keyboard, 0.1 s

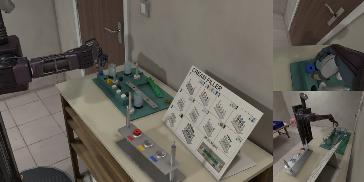R -218 768 1535, 0 100 1, 33 0 94, 38, tips 13 14 105, 20 65 105, 5 65 105, -8 34 56, -18 33 50. Base. Camera 862, 0 52 85, 100 1 0

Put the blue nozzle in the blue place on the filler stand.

> f5 x1
